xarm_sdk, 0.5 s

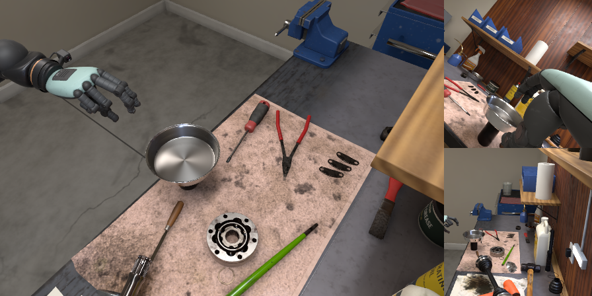R 376 142 169, 64 21 -74, 70 24 67, 63, tips 15 8 124, 24 85 125, 5 85 125, -11 40 66, -27 37 59. Base. Camera 821 -86 615, -40 48 -78, 78 62 -1
arm.set_servo_cartesian([375.8, 142.0, 169.5, 137.9, 0.2, 108.5])
arm.set_gripper_position(553)
arm.move_thumb(14.7, 7.8, 124.2)
arm.move_index(24.0, 85.4, 125.5)
arm.move_middle(5.0, 85.2, 125.3)
arm.move_ring(-11.3, 39.9, 65.7)
arm.move_little(-27.0, 37.2, 59.4)
base.move(0.0, 0.0, 0.0)

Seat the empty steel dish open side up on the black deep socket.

finish()
